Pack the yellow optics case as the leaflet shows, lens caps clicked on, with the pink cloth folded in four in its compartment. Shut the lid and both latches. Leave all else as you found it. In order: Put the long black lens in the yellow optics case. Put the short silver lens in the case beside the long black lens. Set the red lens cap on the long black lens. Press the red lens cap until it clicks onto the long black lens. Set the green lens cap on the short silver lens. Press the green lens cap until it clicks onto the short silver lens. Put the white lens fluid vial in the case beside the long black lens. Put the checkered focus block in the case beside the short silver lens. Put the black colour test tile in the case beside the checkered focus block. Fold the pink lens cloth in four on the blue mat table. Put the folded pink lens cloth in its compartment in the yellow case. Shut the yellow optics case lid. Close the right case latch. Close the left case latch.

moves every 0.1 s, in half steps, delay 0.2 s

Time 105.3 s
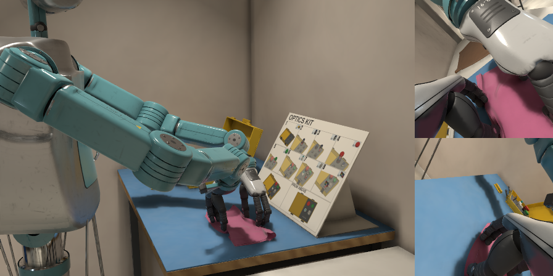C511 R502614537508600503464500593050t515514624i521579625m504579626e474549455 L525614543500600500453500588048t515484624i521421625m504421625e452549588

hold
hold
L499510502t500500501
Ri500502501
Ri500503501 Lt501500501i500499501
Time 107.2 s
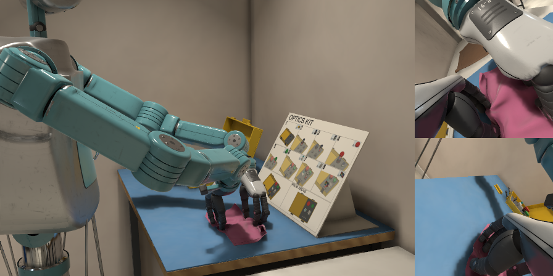C511 R501614538508600505463499593027t515525625i521574626m504560625e474550456 L526614542500600500452500588033t515485625i521437626m504437626e452549587

Rt500505500i500495499m500494500 Li500508499
Rt500506500m500494500 Li500506499m500505500
Rt500506500m500494500 Li500506500m500505500
Rt500507499i500495499m500494499 Li500505500m500505500
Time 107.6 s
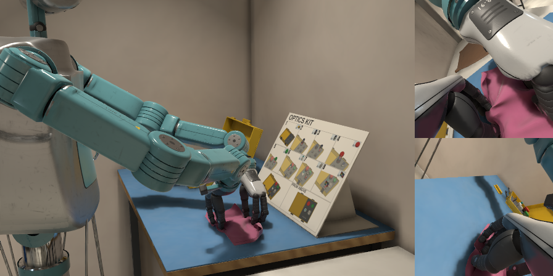C511 R501614538508600505463498593018t515530625i521573626m504553626e474550456 L526615543500600500452500588026t515485625i521445626m504443626e452549587

Rt500507499i500496499 Li500506499m500505500
Rt500507499 Lm500505500
Rt500507499i500497499 Lt500494500i500502500
Rt500506498i500495499m501498499 Lt501483498i499506498m500503499
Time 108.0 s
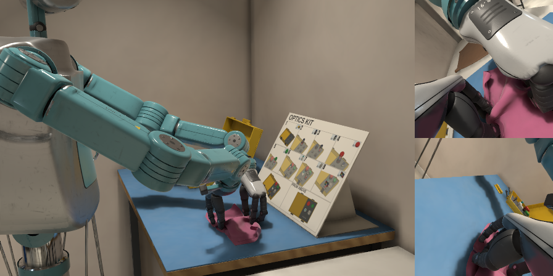C511 R501614537508600504463499593012t515533625i521573626m504547625e474550456 L526615543500600500452500588020t515485625i521451625m504449626e452549587

Rt501516495i499489498m501495498 Lt502473494i498512494m500505496
Rt502524490i499484496m501492496 Lt503465491i497516492m501508495
Rt503527488i499483495m501491495 Li498511494m501508496
Rt502524489 Lt503475492
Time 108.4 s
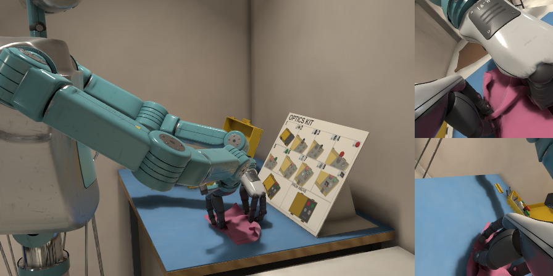C511 R501614537508600503463500593005t516538624i521568625m504547625e474549456 L525615543500600501452499588002t515474624i521460622m504454623e452549587

Ri500494498 Lt503474492m499507497
Rt500517492
Rm502493496
Rt500518492 Lt503474491
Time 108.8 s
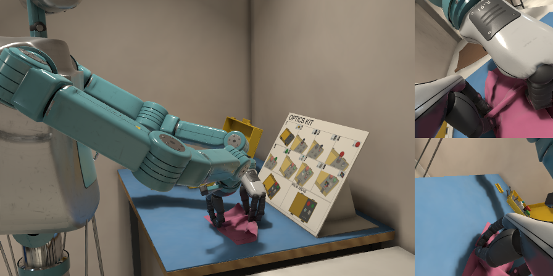C511 R502615537509600503463500593000t518545622i521560622m503545624e474550456 L526615543500600500452500588000t515472624i520458622m506455624e452549587

Rt500517492
R499504497t500515494i500495499 L500504500t502477493i498510495m499506497
R498496499t500514494m502494497 L500498500t502478493i499509495
R498490499t500513494i500495499 L500490500t502479494
R498486499t500512495 L500484500i498509495m501505497
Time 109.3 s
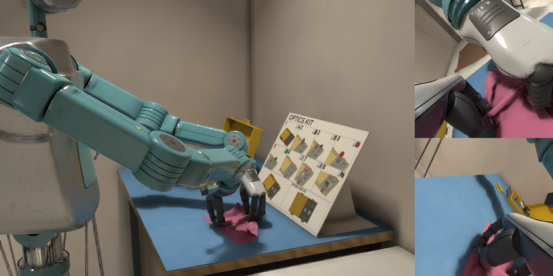C511 R502615537508600503463500593000t518546622i521560623m503545624e474550456 L525615543500600500452500588000t515471624i521458623m505455624e452549587

R498488499t500511495 L500486500t502481494
Ri499495499m501496498 L502494501i499510495
Rt500510496 Li498509496
R500500500 Lm499506497
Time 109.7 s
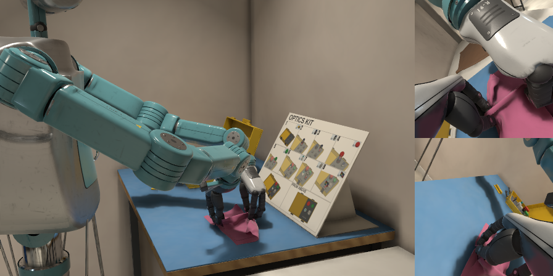C511 R501612537508600503463500593000t518548622i521561624m504544624e474549455 L525612543500600500452500588000t516469624i522456623m506454625e451549589

Ri500494498 Lt501482495
hold
hold
hold
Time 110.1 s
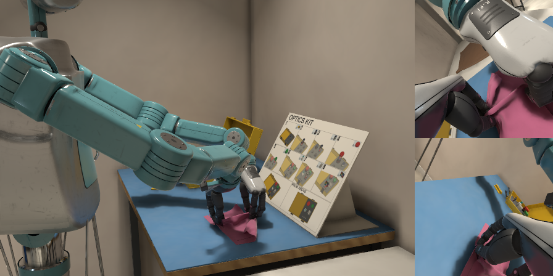C511 R502612537508600503463500593000t518548622i521562624m504544624e474548455 L525612543500600500452500588000t515469624i519455624m505456624e451549589

Lt501485496i501507497m499500499
Lt501495498i502494501m499488501
Lt500506500i502480502m499479501
Lt500509500i501476502m500475502
Rm500499499 Lt499511501i501478500m500482500
Lt500506501m500491500
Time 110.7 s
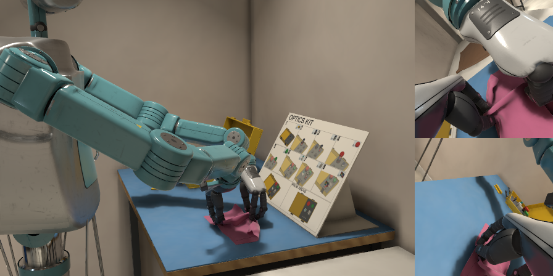C511 R502612537508600503463500593000t518549622i521562624m505543624e474549455 L526612543500600500452500588001t516468624i520453625m504450625e451549589

Li500495499
Li500499500
hold
hold
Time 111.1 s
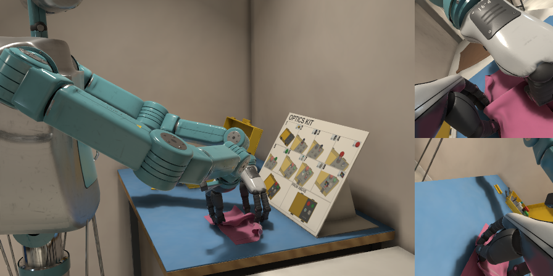C511 R501612537508600503464500593000t517549622i521562624m505541623e474549455 L526612543500600500452500588035t515478625i521428625m504428625e451549589

L491500499500502500500
L478498497499508502500
L463498497497512505500
L452496497496516507500e483508532
L456502497497514505500
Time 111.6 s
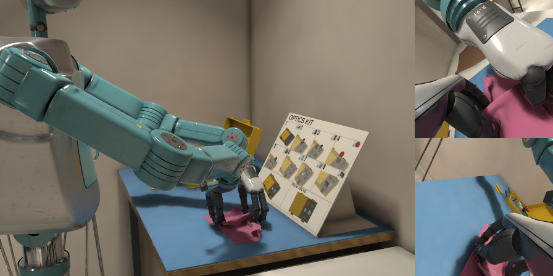C511 R502612537508600503464500593000t517549622i521562624m505541623e474549455 L523612542500600499454500589035t515478625i521428626m504428625e450550591

L472510498498510503500
L488512497
L497506498
hold
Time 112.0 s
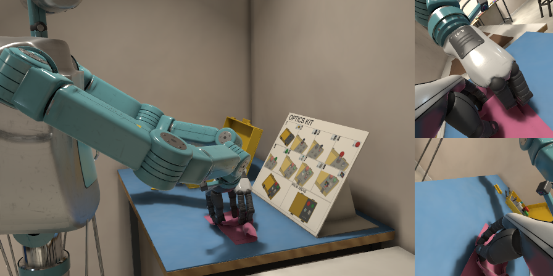C511 R501612537508600503464500593000t517549622i521562624m505541623e474548455 L515612542496600497463501593035t515478625i521428626m504428625e447552596

Lt500495500i500504500m500503500
Lt500493500i500506500m500505500
Li500506500m500505500
Lt500494500i500506500m500505500
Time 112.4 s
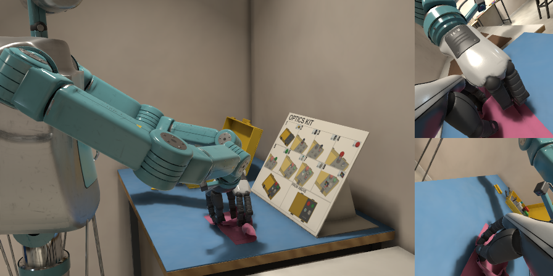C511 R501612537508600503464500593000t517549622i521562624m505541623e474548455 L514613542496600497464501593031t515476625i521430626m504430625e447552596

Lt500495500i500506500m500505500
Lt500495500i500506500m500505500
Lt500495500i500507500m500505500
Lt500495500i500507500m500505500
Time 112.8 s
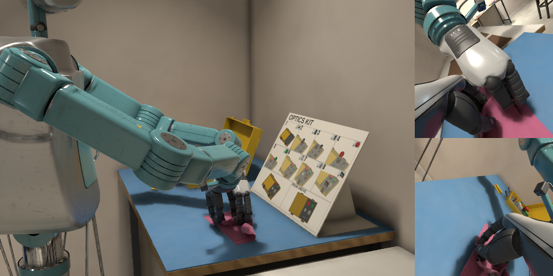C511 R501612537508600503464500593000t517549622i521562624m505541623e474548455 L514613542496600497464501593017t515469625i521438626m504436625e447552595

Lt500495500i500507500m500505500
Lt500494500i500507500m500506500
Lt500494500i500507499m500506500
Lt500494499i500507498m500506499
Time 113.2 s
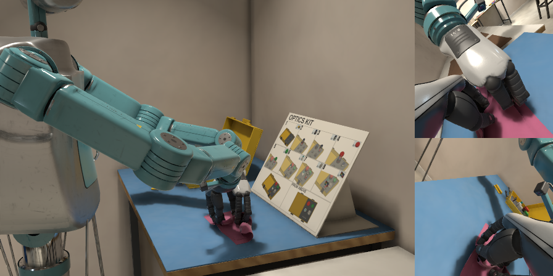C511 R501612537508600503464500593000t517549622i521562624m505541623e474548455 L515613542496600497464501593004t516463625i521446626m504442626e447552595

Lt500492499m500506499
Lt500496499i500503499m500506499
Lt500497499m500506500
Lt500494498i499504499m501502499
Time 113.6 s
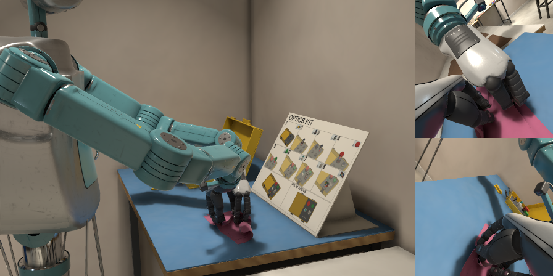C511 R501612537508600503464500593000t517549622i521562624m505541623e474548455 L515613541496600497464501593000t515461626i522448626m504447626e447552595

Lt501484494i499510496m501504497
Lt502474490i498516493m501507495
Lt503469487i498520491m501509495
Lt503469487i497520491
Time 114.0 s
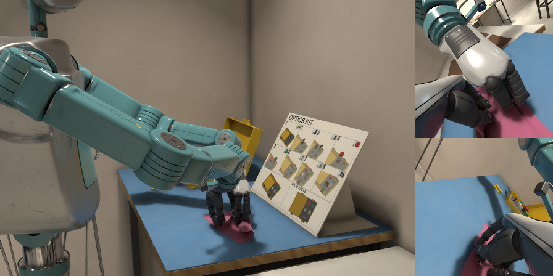C511 R501612537508600503464500593000t517549622i521562624m505541623e474548455 L514613541496600497464501593000t515462626i521448626m504449626e447552595

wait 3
Rt499506497i500494498m500501500
Rt499497500i500497500m499509502
Rt498485502i500501501m499516503
Rt498480503i500503501m499519502
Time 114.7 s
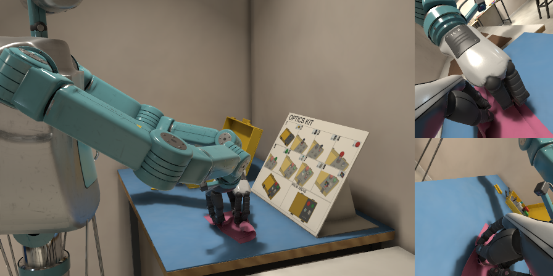C511 R501612537508600503464500593000t517549622i521562624m505542623e474548455 L515613542496600497464501593000t515460625i521447626m505449625e447552595

Rt498481503i500504501m500513501
Rt499490501m501510500
hold
hold
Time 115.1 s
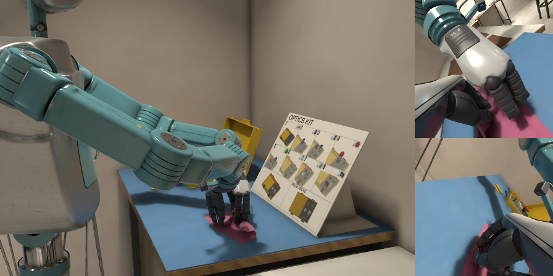C511 R501612537508600503464500593015t515532624i521564625m504560625e474548455 L515613542496600497464501593000t515460625i521447626m505449625e447552595

hold
hold
R492498497 L500494500
R478496490e502496475 L500482500
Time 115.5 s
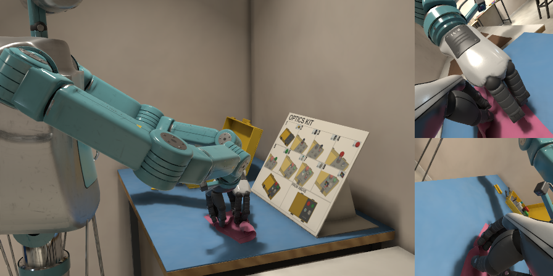C511 R501612537508600503464500593022t515528624i521565625m505565625e474548455 L515613542496600497464501593000t515460625i521447626m505449625e447552595

R468488472 L500462500
R469476449 L499444502
R478466428 L500430500
R494458415 L500426500
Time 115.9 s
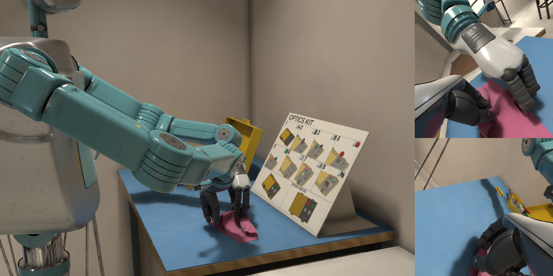C511 R497610533509600503464500593022t515528624i521565625m505565625e474548449 L514608542496600497464501593000t515460625i521447626m505449625e447551597

R504454414499502502500 L500426500
R505454424501508503500 L500424500
R502460439501516503500 L496430509499498502500
R500472457501528503500e485476447 L485442526499492502500e491478542
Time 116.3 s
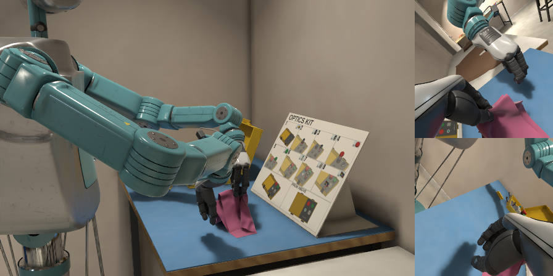C511 R496601515508600503465500594022t515528624i521565625m505565625e472544431 L514592542496600497464501593000t515460625i521447626m505449625e449547602

R498480470501534503500t500495500i500505500m500505500 L475458546500484500500
R498482474501536503500t500489500i500511500m500511500 L465478561500474500500
R499484473501536503500t500484500i500516500m500516500 L460490567502470501500
R498486470501536503500t500482500i500518500m500518500 L458492571502470501500
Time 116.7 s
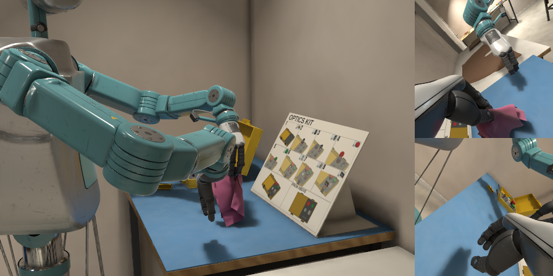C511 R495595506507600502485499599026t515526624i521568625m505568625e469539419 L511580549496600497455501590000t515460625i521447626m505449625e447542610

R498486470501536503500t500482500i500518500m500518500 L460494572502468501500
R497488472501536503500t500487500 L461496570500468500500
R497488472501536503500 L461496570500470500500
R498488470501538503500 L458498571502470501500
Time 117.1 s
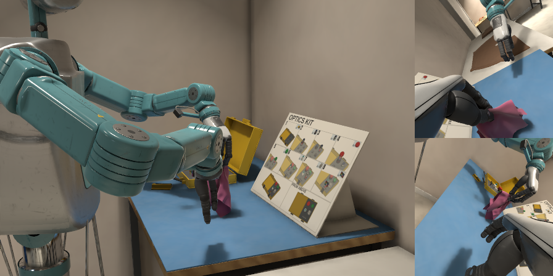C511 R495592500506600501513499599069t515505624i521589626m504589625e464537411 L502579564497600497435500576000t515460625i521447626m505449625e434542625

R499488468501538503500 L459498569502468501500
R498488470501536503500 L459498569502468501500
R498490470501536503500 L461500570502470501500
R498492470502536501500 L463502567502470501500
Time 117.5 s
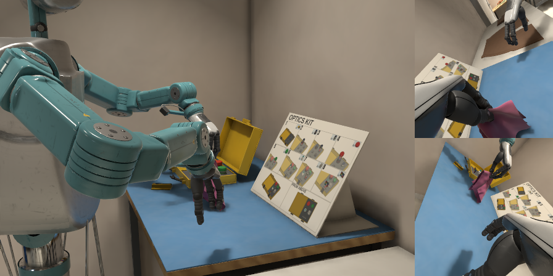C511 R495589493504600500539498592077t515500624i521593626m504593625e459535404 L493578579498600497419500559000t515460625i521447626m505449625e419540637

R497494472500530500500 L467504557502474501500
R498498477499522502500 L477506542502482501500
R500502486499514502500 L486506524500490500500
L495504511
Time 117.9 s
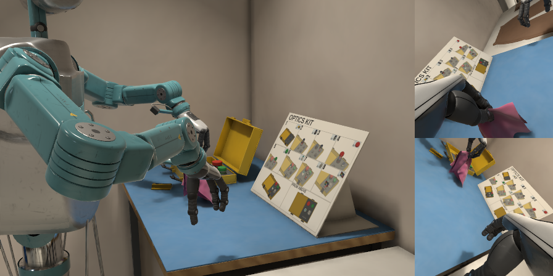C511 R494587487503600500560498580077t515500624i521593626m504593625e454534400 L485578592498600497409499542000t515460625i521447626m505449625e405534644

R499500497500502500500
hold
hold
hold
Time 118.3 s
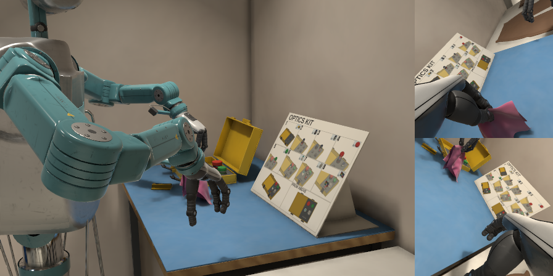C511 R494587485502600499564499577077t515500624i521593626m504593625e453534399 L484579594498600497408500539000t515460625i521447626m505449625e402532645

hold
hold
hold
hold
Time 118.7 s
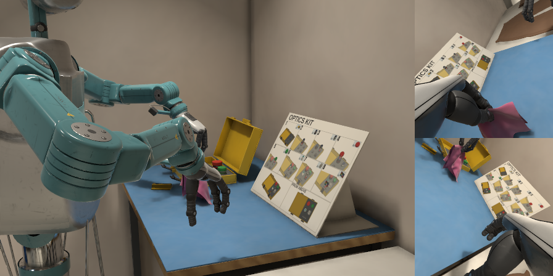C511 R494587485502600499564499577077t515500624i521593626m504593625e453534399 L484579594498600497408500539000t515460625i521447626m505449625e402532645

hold
hold
hold
R500498507506504502500t500506500i500496500m500495500 L501494498
R499496512511510502500t500511500i500490500m500489500 L502488497500498500500
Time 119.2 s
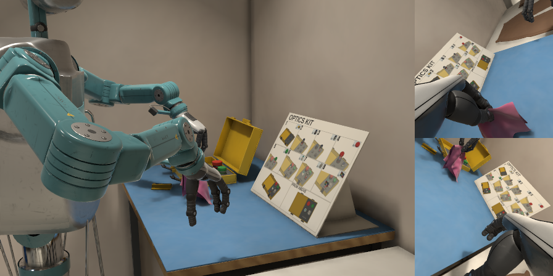C511 R494587485502600499564499577077t515500624i521593626m504593625e453534399 L484579594498600497408500539000t515460625i521447626m505449625e402532645

R500494519517518504500t500512500i500489500m500488500 L504478493501498498500
R498490525523524505500t500512500i500489500m500488500 L507472490503498499500
R496488528526526505500t500502500i500499500m500499500 L510464485503496499500
R497490529526528505500t501507500i500496500m500498500 L510456481
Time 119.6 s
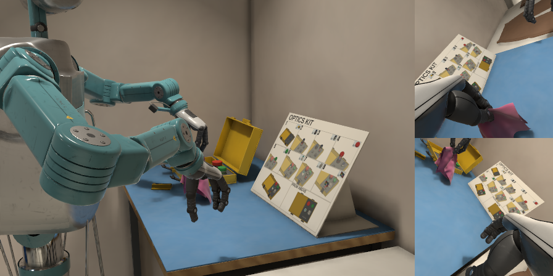C511 R494586489500600509571493570057t515511624i521583626m504582625e452535399 L485576593499600498408500538000t515460625i521447626m505449625e403532645

R498490528526528505500t500501500i500496500m500498500 L512454479501496498500
R497490529526528505500t500503500 L514456476501496498500e535496490
R496490528526528505500t500505499i500496499m500497499 L518460469503496499500e542500487
R496490528527526503500t500501500i500499500m500499500 L520466466502496501500
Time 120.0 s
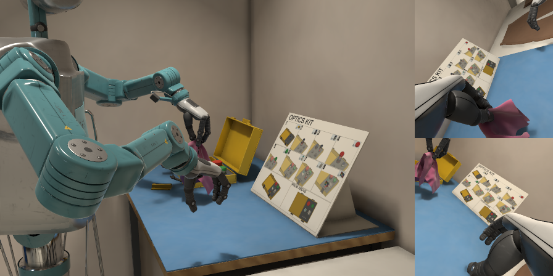C511 R493584496500596528584485552047t515516624i521578626m505578625e450540400 L487567589500600499407500535000t515460625i521447626m505449625e408532644

R497490529528526504500t500505500i500496500m500498500 L521474461500494500500
R496490531527528506500t500498500i500501500m500500501e488538518 L522480459500494500500
R496490528526528505500 L523484458500494500500
R496490528526528505500 L523488458500494500500
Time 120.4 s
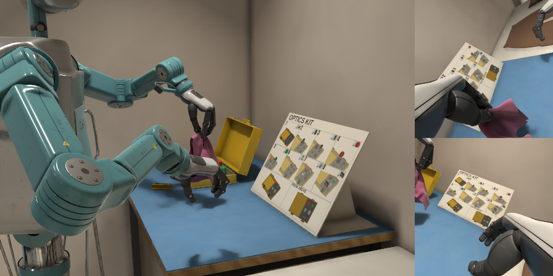C511 R492581503504589546593480530040t515520624i521574625m505576625e447547402 L491560581500600500405500532000t515460625i521447626m505449625e418533640

R496490531526528505500t500499500 L521488457
R496492531526526505500 L521488457501496498500
R495492530526526505500 L523488458501494498500
R495492530526528505500 L521488457498494499500
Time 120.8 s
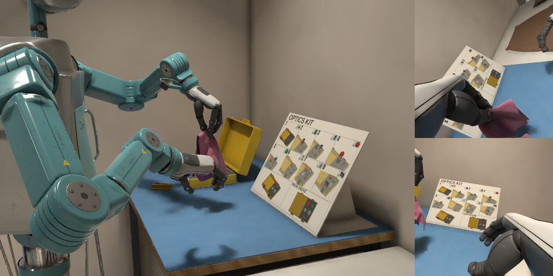C511 R492579509511580559598480509044t515517624i521576625m505577626e443557408 L496557573500600500404500529000t515460625i521447626m505449625e429534633

R493492532526528505500 L521488457500496500500
R495492533526528505500 L523488458500496500500
R496490531526526505500e468544556 L523488458500496500500
R495490530526526505500e467538557 L520488458500496500500
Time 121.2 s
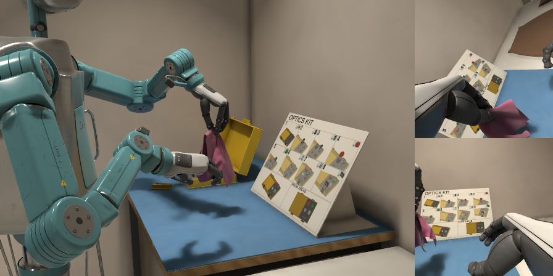C511 R491576517522566571597486483044t515517624i521576625m505577626e437568418 L501554563500600500403500525000t515460625i521447626m505449625e439535626

R493492532526528505500e461538563 L517490463500496500500
R493492532526526505500 L515492469498496499500
R495494526519520503500 L512494479
R496496517513514502500 L507496486501498498500
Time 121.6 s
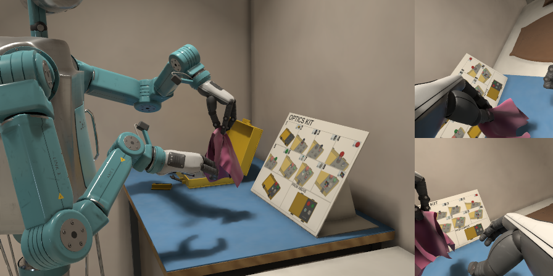C511 R490574524535553577592495461044t515517624i521576625m505577626e429577431 L506552554500600500402500522000t515460625i521447626m505449625e446533618

R499498509 L504498493
R501500503502502501500
R500500500
hold
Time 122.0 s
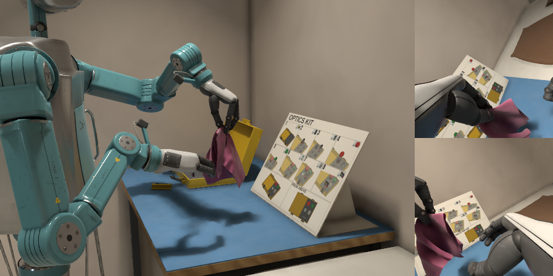C511 R490573527541547578588500453044t515517624i521576625m505577626e424581439 L507551552500600500402500521000t515460625i521447626m505449625e449533614

hold
hold
L500500500499500502500
hold
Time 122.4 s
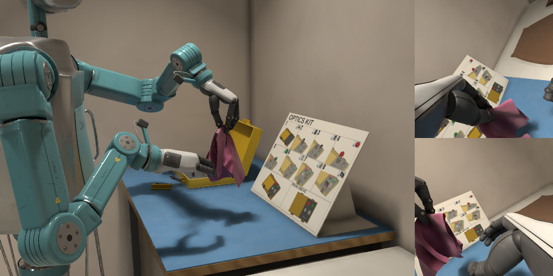C511 R490573527541547578588500453044t515517624i521576625m505577626e424581440 L507551552501600500402500521000t515460625i521447626m505449625e449533614

hold
hold
hold
hold
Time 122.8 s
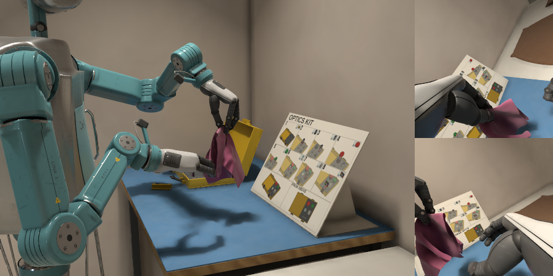C511 R490573527541547578588500453044t515517624i521576625m505577626e424581440 L507551552500600500402500521000t515460625i521447626m505449625e449533614

hold
hold
hold
hold
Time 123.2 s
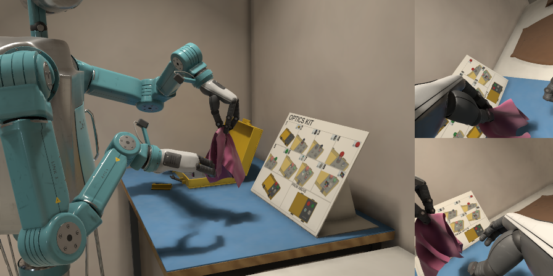C511 R490573527541547578588500453044t515517624i521576625m505577626e424581440 L507551552500600500402500521000t515460625i521447626m505449625e449533614

hold
R505500503501494498500t500505500i500496500m500495499
R514502507503486499500
R524506511503478499500i500496500m500495500
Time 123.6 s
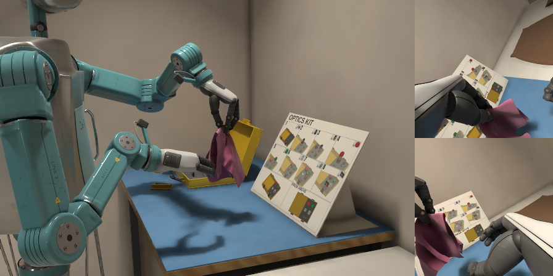C511 R490573527541547578589500454044t515517624i521576625m505576626e424581440 L507551552500600500402500521000t515460625i521447626m505449625e449533614

R529506514503470499500t500504500i500496500m500496500
R532506517503466499500i500496500m500496500
R534504518503466499500t500500501i500499500m499500500e565462459
R531504518506466499500t500504500i500498500m500499500e564460465
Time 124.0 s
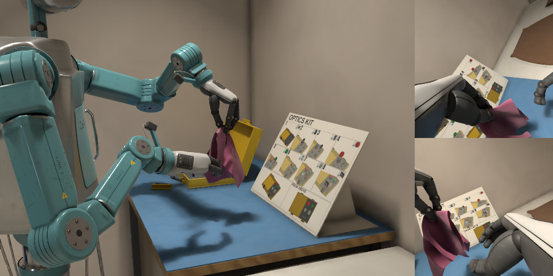C511 R495574530526545585596500471033t515523624i521571625m505570625e430578434 L507551552500600500402500521000t515460625i521447626m505449625e449533614

R527506518506470499500t500501500
R521508519503480499500t500505499i500497500m500498500
R513510523500488500500t500511497i500493498m500496499
R506514530t499500500i500500501m499500500
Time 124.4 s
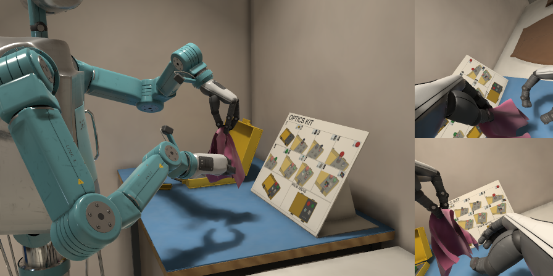C511 R500575535506542590600500493028t515525624i521569625m504569625e443570427 L507551552500600500402500521000t515460625i521447626m505449625e449533614

R504514534t500497501i500502501
R502514533m500502501
R500512529
R499508516t500499500
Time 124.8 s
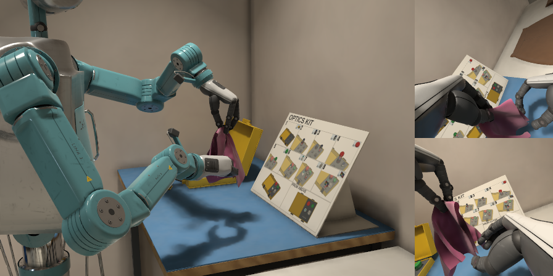C511 R502578541503542591600500497026t515527624i521568626m504568625e447570432 L507551552500600500402500521000t515460625i521447626m505449625e449533614

hold
hold
R500500500
hold
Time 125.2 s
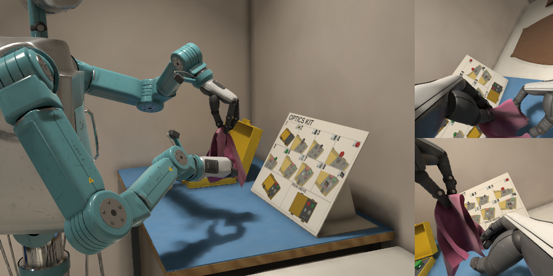C511 R502579544503542591600500497028t515526624i521568626m504569625e446572436 L507551552500600500402500521000t515460625i521447626m505449625e449533614

hold
hold
hold
hold
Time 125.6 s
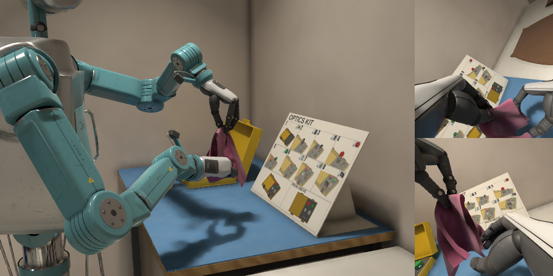C511 R502579544503542591600500497028t515526624i521568626m504569625e446572436 L507551552500600500402500521000t515460625i521447626m505449625e449533614

R501500503t500501500i500497500m500498500
R501498503t500505500i500494500m500495500
Ri500493500m500495500
Rt500505500i500493500m500495500
Rt500504500i500493500m500494500
Rt500504500i500493500m500495500
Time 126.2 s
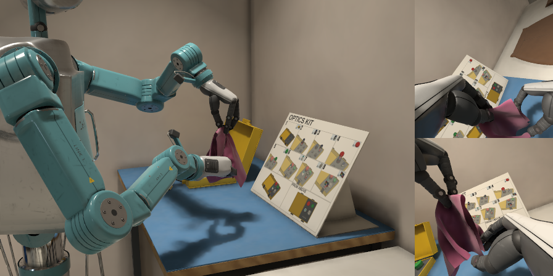C511 R502579544503542591600500497018t515530624i521562626m504564626e446572436 L507551552500600500402500521000t515460625i521447626m505449625e449533614

Rt500504500i500493499m500494500
Rt500504500i500493499m500494500
Rt500504500i500494499m500494500
Rt500505500i500495500m500494500
